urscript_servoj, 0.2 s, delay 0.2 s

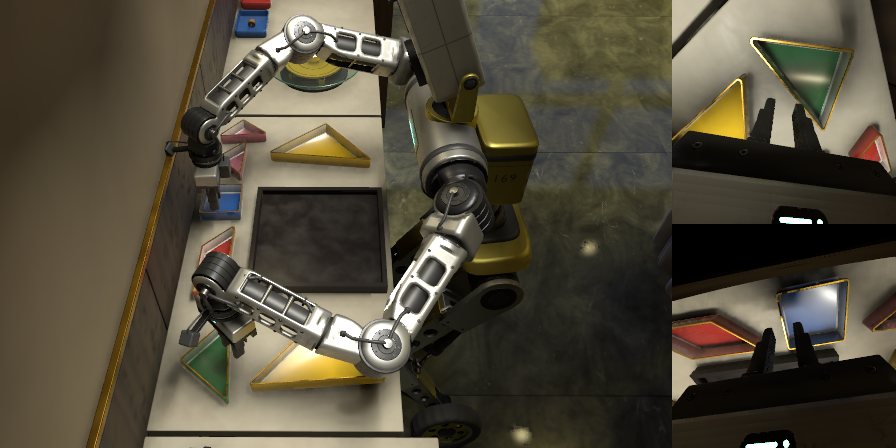R joints 110 1 -126 59 -53 73 -134, 538 -20 70, 0 0 -100, 0 -100 0, 25. L joints 64 55 -48 87 74 -109 65, 476 362 70, -1 0 -100, 65 -76 -1, 24. Torso joints 327. Base. Camera 319 1001 1085, -3 -68 -74, -100 5 0
servoj([1.9187, 0.0153, -2.1911, 1.0325, -0.9321, 1.2771, -2.3352]) # right
rq_move(198) # right
servoj([1.1194, 0.9615, -0.8462, 1.5253, 1.2920, -1.9035, 1.1336]) # left
rq_move(199) # left
set_torso([0.327])
set_base([0.000, 0.000, 0.0000])

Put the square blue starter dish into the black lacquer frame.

servoj([1.9200, 0.0161, -2.1905, 1.0338, -0.9314, 1.2774, -2.3346]) # right
servoj([1.2793, 0.7460, -0.9929, 1.2525, 1.2352, -1.8523, 1.2182]) # left
set_base([0.000, 0.000, -0.0003])
